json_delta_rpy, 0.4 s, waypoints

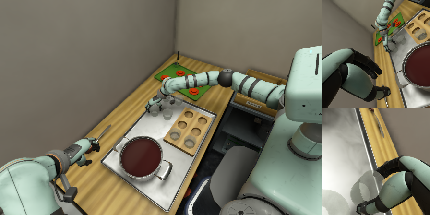R 651 -57 49, 0 0 -100, 66 75 0, 58, tips 13 3 105, 18 74 106, 3 74 105. L 521 358 308, 11 -15 -98, -37 91 -18, 27, tips 12 -19 105, 17 -58 105, 4 -59 105. Base. Camera 218 365 772, 43 -49 -76, -76 -65 -2

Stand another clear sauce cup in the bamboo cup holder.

{"right": {"position": {"x": -8.8, "y": -1.9, "z": 52.0}, "rotation": {"roll": -0.1, "pitch": 0.0, "yaw": 1.7}, "grip": 0.50, "thumb": {"thumb_x": 0.0, "thumb_y": 7.7, "thumb_z": 0.0}, "index": {"index_x": 0.0, "index_y": -6.0, "index_z": -0.1}, "middle": {"middle_x": 0.0, "middle_y": -4.6, "middle_z": -0.2}}, "left": {"position": {"x": -0.2, "y": 0.0, "z": 0.1}, "thumb": {"thumb_x": 0.0, "thumb_y": -0.1, "thumb_z": 0.0}, "index": {"index_x": -0.7, "index_y": 0.1, "index_z": -0.2}, "middle": {"middle_x": 0.0, "middle_y": -0.1, "middle_z": 0.0}}}
